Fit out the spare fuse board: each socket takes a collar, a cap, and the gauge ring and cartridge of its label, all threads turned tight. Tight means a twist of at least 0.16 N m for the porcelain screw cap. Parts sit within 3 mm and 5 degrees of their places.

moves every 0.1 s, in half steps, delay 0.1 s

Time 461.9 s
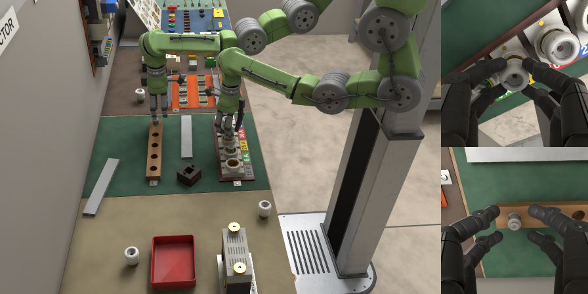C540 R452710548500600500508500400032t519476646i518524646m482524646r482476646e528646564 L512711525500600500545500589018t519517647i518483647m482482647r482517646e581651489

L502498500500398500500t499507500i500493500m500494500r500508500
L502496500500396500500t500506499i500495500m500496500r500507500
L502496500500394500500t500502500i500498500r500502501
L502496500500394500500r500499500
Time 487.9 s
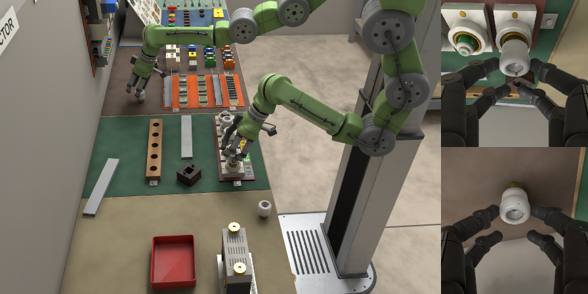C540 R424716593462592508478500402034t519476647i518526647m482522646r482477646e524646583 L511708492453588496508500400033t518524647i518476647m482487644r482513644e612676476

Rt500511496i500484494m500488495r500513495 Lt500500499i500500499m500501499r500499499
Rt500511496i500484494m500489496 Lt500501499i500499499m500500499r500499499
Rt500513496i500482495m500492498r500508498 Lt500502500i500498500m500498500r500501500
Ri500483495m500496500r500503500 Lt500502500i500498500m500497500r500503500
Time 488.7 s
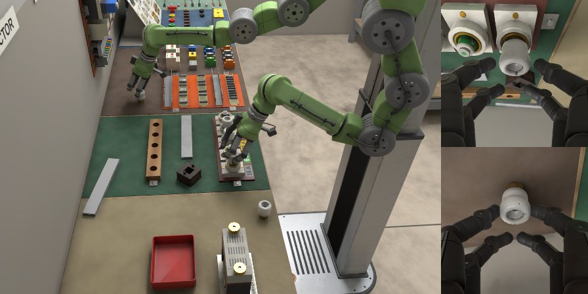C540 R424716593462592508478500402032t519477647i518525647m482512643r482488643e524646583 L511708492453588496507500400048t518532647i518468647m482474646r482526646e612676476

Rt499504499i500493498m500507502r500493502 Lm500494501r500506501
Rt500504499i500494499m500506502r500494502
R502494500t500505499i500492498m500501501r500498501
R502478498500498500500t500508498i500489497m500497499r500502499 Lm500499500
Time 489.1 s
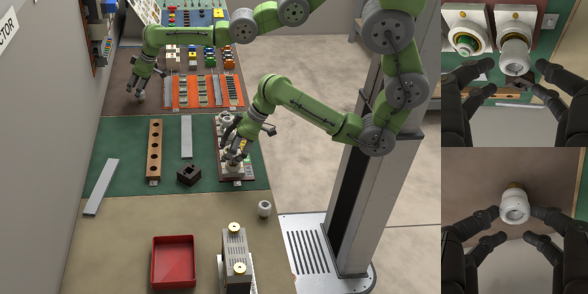C540 R424716593462592508478500402033t518476647i518525647m482519646r482481646e524646583 L511708492453588496507500400048t518532647i518468647m482469646r482531646e612676476

R506456496500494500500r500504499
R521434492500492500500r500503499 L502498498
R537420485500492500500t500506498i500491498m500501500r500501500 L502496498
R562432473500492500500t500505499i500492498m500502501r500498501e551542488 Le496498502
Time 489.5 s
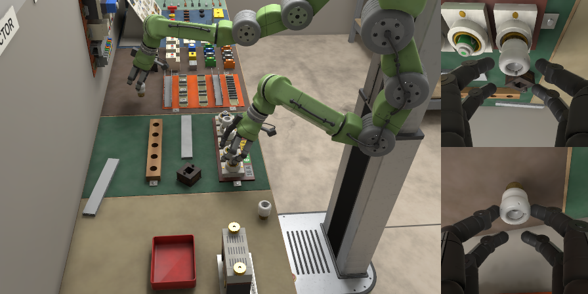C540 R427704592461592506483500401032t518477647i518525647m482516644r482484645e529649582 L511708492453588496507500400048t518532647i518468647m482468646r482531646e612676476

R585458462500492498500t500504499i500494499m500504501r500496501
R598482457500492498500r500496501 L504498500501500488500
R598494455500492498500t500504499i500495499m500503501r500496501 L506498500502500474500
R600500456500492498500i499494498r500498500 L504498500503500466500
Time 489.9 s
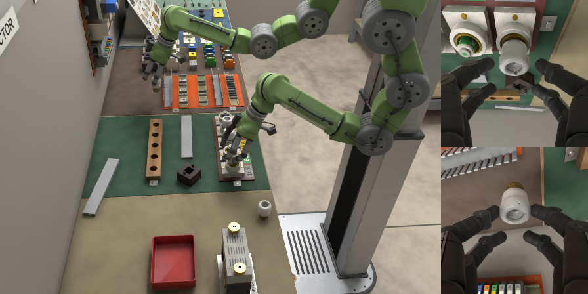C540 R446698583461592504489500401033t518477647i518526647m482519645r482480646e545660579 L512707492461592497507500400048t518532647i518468647m482468646r482531646e608675477

R600502456500492498500t500505499i499492498m500499500r500501500 L504500500503500466500
R600502456500492498500t500506498i499491498m500497499r500503499 L506502500503500466500
R600500454498492498500t500507498i499490498m500496499r500504499 L506504500503500466500
R600500454498492498500i499491498m500498499r500502499 L506508500503500466500
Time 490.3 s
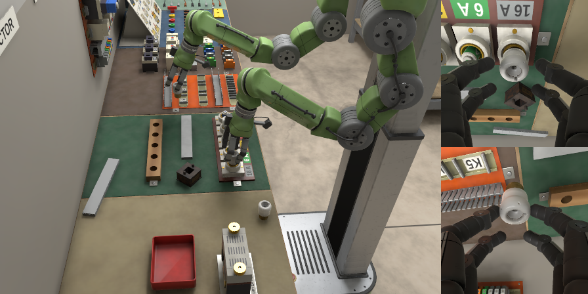C540 R467698574461592502495500400032t518477647i518525647m482518645r482482645e564667576 L513708493485599499507500400048t518532647i518468647m482468646r482531646e595673480

R602502454500490498500t500505499i499491498 L506510500502494468500t500497500i500503500m500503500r500497500
R600502456500492500500i499493498m500502500r500498500e582520500 L504506500504464480500t500495500i500505500m500505500r500495500e472486504
R600500456498492500500t500504499i499493499 L502502500500430494500t500495500i500505500
R600500456498492498500i499494499m500503501r500497501 L504500500500414500500t500495500i500505500m500505500r500495500
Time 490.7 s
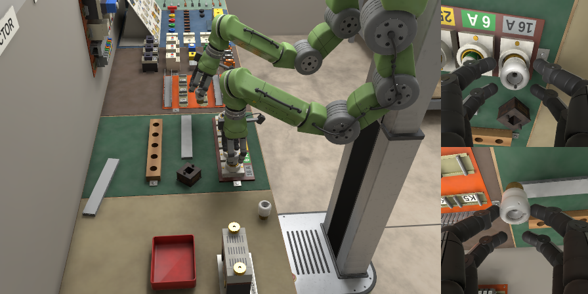C540 R488698564460592500501500400033t518477647i518525647m482518645r482482645e583671576 L514710492500600500533500406040t518528647i518472647m482472646r482528646e587670481

R596500457500492498500i499494499 L504498502500412500500t500495500i500505500m500505500r500495500
R579502464500492498500i499493498m500500501r500500501 L502498500500412500500t500497499i500505499m500505499r500495499e498500500
R558502474500492498500i499493498r500501500 L500500500500418500500t500498500i500502500m500501500r500499500
R531502486i499493498r500501500 L500500500500450500500t500497499i500504499m500503499r500497499
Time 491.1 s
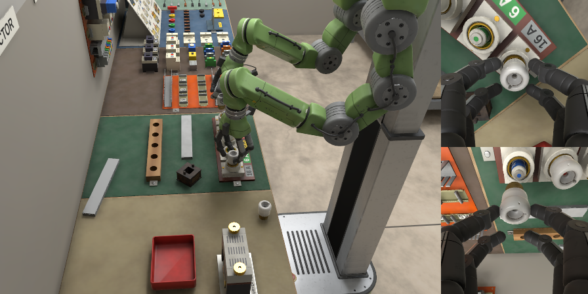C540 R505698557461592498507500400033t518477647i518525647m482519646r482480646e597670580 L515710493500600500583500444030t518523646i518477646m482477646r482523646e587671481

Ri499494499m500501500r500499500 L500500500500482500500t500493499i500509498m500509498r500491498
R502500500498500500500t500504499i499495499 Lt500500501i500500501m500500501r500500501
Rt500503499i499495499m500502500r500498500 Li500497501m500498501
Ri499496499m500502500r500498500 Lt500504501r500505501
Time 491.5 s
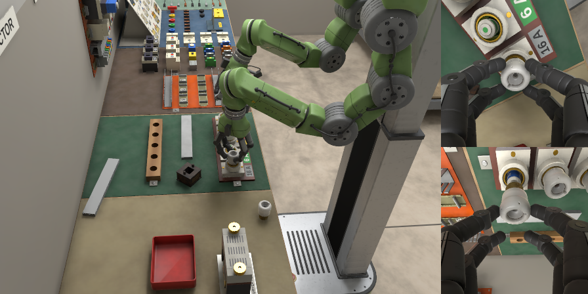C540 R506698556461592497507500400033t518477647i518526647m482520646r482480646e598670580 L514710493500600500587500451026t518521647i518479646m482479646r482521646e586671481

R502498500i499495498m500501500r500499500
Rt500506498i499491497m500497499r500503499 Lr500501500
R502502500t500509497i499487496m500493498r500507498 L502498500500480500500
R500506500t500510497i499486496m500491497r500509497 L502500500500446500500e500498500
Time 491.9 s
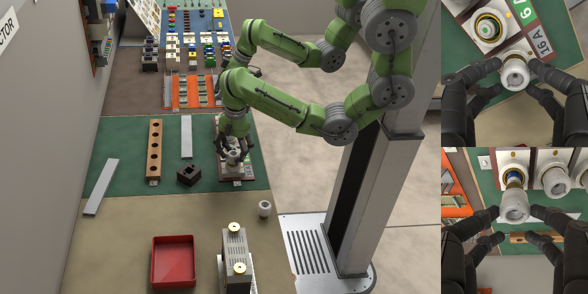C540 R506698556461592497507500400032t518477647i518525647m482519645r482481645e598670580 L514710493500600500590500456030t518523647i518477647m482478646r482523647e586671481

R500512500i498486496e500508500 L502500500500442500500t500494500i500506500m500505500r500495500
R502520500i498487496m500497499r500503499e502510500 L502498500500468502500t500488500i500511500m500511500r500489500e502496500
R504524500t500507498i498489497m500502501r500498501e506508502 Lt500497499i500502499m500502499r500498499
R504524500t500505499i498491498m500505502r500495502e508504503 L504498500500500500500t500496498i500507498m500506498r500493498
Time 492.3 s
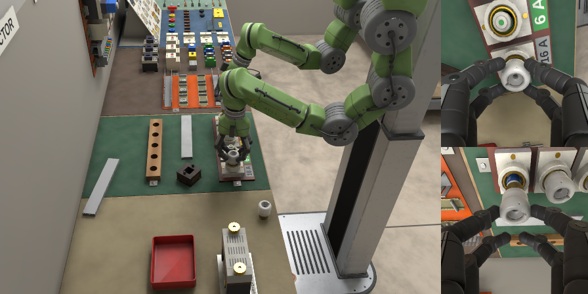C540 R506702556461592497507500400032t518477647i518525647m482513643r482487643e599672580 L514710493500600500598500482018t518518648i518483647m482483647r482518647e587671481

R504526500t500504499i498493499m500506502r500494502 L502500500t500492496i500511495m500511495r500488495
R500522500i498494499m500505502r500495502 L500502500500500500500i500512495m500513495
R502516500t500504499i498495499m500504501r500496501 L502502500500524500500t500494498i500508497m500509497r500492497
R502510500i498494499 L502500500500566500500i500506498r500492497
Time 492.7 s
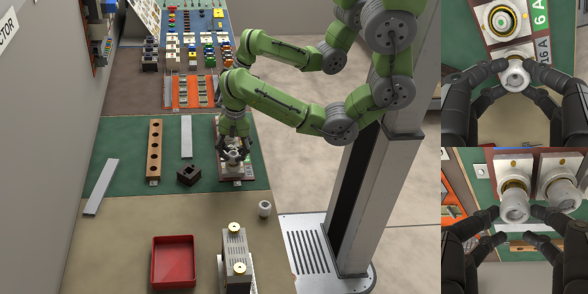C540 R506707556461592497507500400033t518477647i518526647m482519646r482481646e600673581 L514710493500600500597500475015t519516646i518485645m482485645r482516646e587671481

R502506500t500502500i499497500m500500499r500500499 L502500500500596500500m500507498
Rt500501500i500499500m500498500r500502500 L502500498500606500500t500494497i500508497m500509497r500490496
R502498498t500499500i500501500m500499500r500501500 L502500498500608500500t500492497i500510496m500510496r500488496
Rt500498500i500502500m500501500r500499500 L502500500500608500500i500512495m500512495r500487495
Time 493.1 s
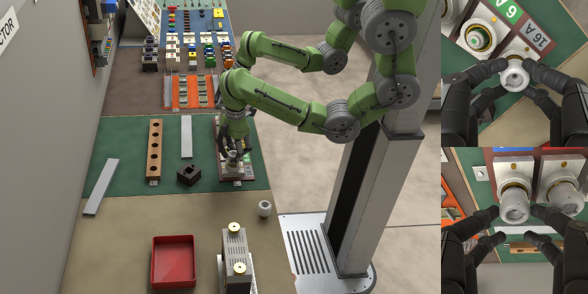C540 R506708556461592497507500400035t518476647i518526647m482519646r482481645e601673581 L515711493500600500554500416015t519515645i518485645m482485645r482516645e588668481

R502496500t500498500i500503500m500503500r500497500 L502500500500608500500
R502496500t500497500i500503500m500504500r500496500 L502500500500608500500t499492497
Rt500493500i500507500m500510501r500490501 L502498498500608502500
Rt500494499i500505499m500510501r500490501 L500498500502608500500
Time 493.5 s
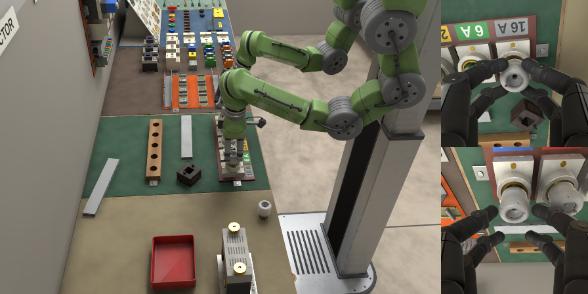C540 R506708556461592497507500400043t518471648i518530647m482523646r482477646e601673581 L515711493500600500477500403014t519515645i518485645m482485645r482516645e589665481

R502498500500500494500i500502499 L500498500500608500500
R504498498501500484500t500499499m500505500 L500498500500608502500
R506498498502500476500r500498500 L500498500500608500500
R508500501502500472500 L500498500500606500500
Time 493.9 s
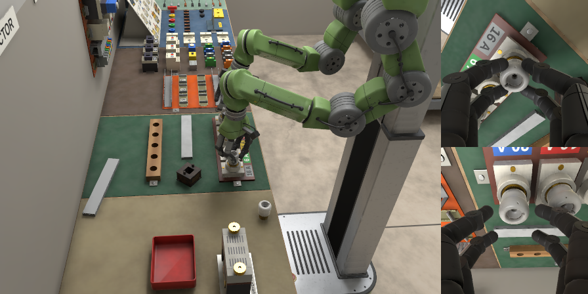C540 R507708556471596498507500400049t518468646i518532646m482531646r482469646e595672579 L515711493500600500414500449014t519515645i518485645m482485645r482515645e589662481

R506500500502500472500 L500498500500608500500
R506502500502498474500 L500498500500608500500
R508506501502498474500 L500498500500608502500
R508508501502500472500 L500498500502608502500
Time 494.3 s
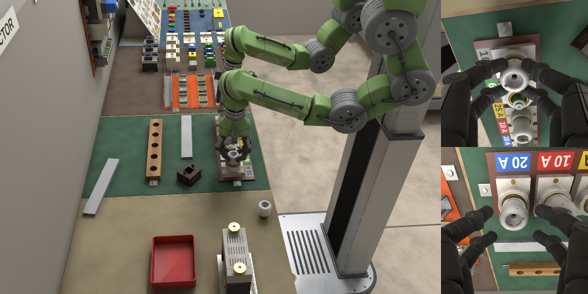C540 R509709556490600499508500400049t518468646i518532646m482532646r482469646e586668576 L515711493500600500404500526014t519515645i518485645m482485645r482515645e590659481

R506508500504482478500t500505500i500495500m500496500r500504500 L502498500500606500500e502478500
R502504500503446490500e482502495 L500498500500608500500
R502500500500420498500i500495500m500495500r500504500 L500498500500608500500
R504498500500412500500t500505500i500495500m500496500r500504500 L502496500500608502500
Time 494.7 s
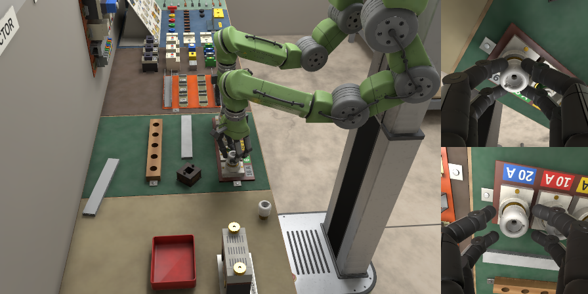C540 R510710556500600500541500409040t518472646i518528646m482528646r482472646e581668575 L515711493501600500451500587014t519515645i518485645m482484645r482515645e590655481

R502498500500412500500i500495500m500496500r500504500 L502498500500608502500
R502500500500414500500t500504500m500496500r500504500 L500498500500608500500
R502500500500412500500t500503499i500495499m500495499r500505499 L500498500500584500500t500497499i500506498m500507498r500494498
R502498500500412500500t500501500i500499500m500499500r500501500e498502500 L500498500500540500500t500501500i500500501m500501500r500499500
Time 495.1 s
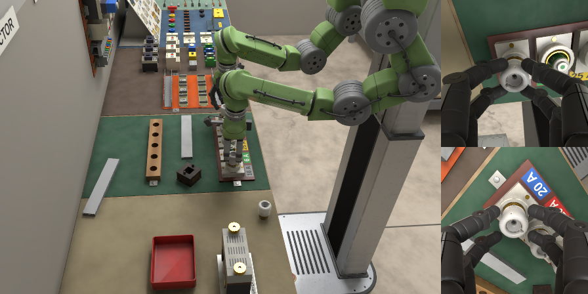C540 R510710556500600500588500453030t518477646i518523646m482524646r482477646e581670575 L515711493500600500523500597014t519515645i518485645m482484645r482515645e591653481

R502498500500432500500t500506500i500495500m500495500r500506500 Li500499500m500499500r500501500e498502500
R500500500500466500500t500510501i500490501m500490501r500510501e500500500 L502498500500498500500t500501500i500498500m500498500r500501500
R500500500t500511500i500489500m500489500r500511500 L502498500500472500500t500502500i500498500m500498500r500502500
Rt500500499i500499499m500500499r500500499 L500498500500432500500t500503500i500497500m500497500r500502500
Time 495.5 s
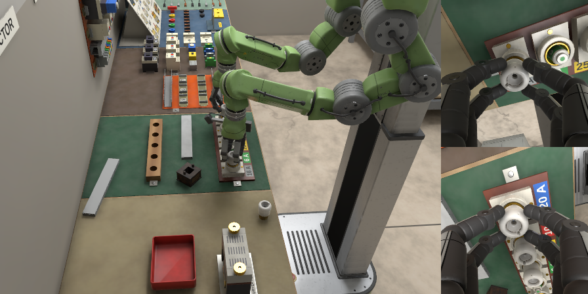C540 R509710556500600500598500483017t518484647i518517648m482517647r482484647e580670575 L515711493500600500520500598019t519517646i518482646m482482646r482518646e590653481

R504500500t500502497i500494496m500497497r500504497 L502496500500402500500i500497500m500497500r500503500
R504502500t500505497i500490495m500493496r500507496 L504496500500392500500m500498499r500502499
R502502500500524502500i500491497 L502498500500390500500i500499500m500500499
R502500500500564502500t500507498i500491497m500493498r500509497 L502498500500392500500t500501500i500499500m500499500r500501500
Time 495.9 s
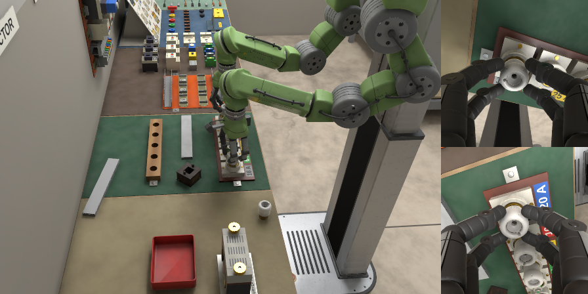C540 R509710556500600500597500476016t518484646i518516645m482516645r482484645e581670575 L514710493500600500446500584024t519520646i518480646m482479645r482520645e590656481

R502500500500592500500 L502496500500392500500t500502500i500498500m500499501r500502501
R502500500500602500500t500507498i500490497m500492498r500509497 L502498500500392500500t500503500m500498501
R502500500500604500500t500508497i500489496m500491497r500511496 L502498500500392500500t499502501i500498501
R502500500500604500500t500509496i500487495m500489496r500512495 L502498500500392500500m500499501r500501501
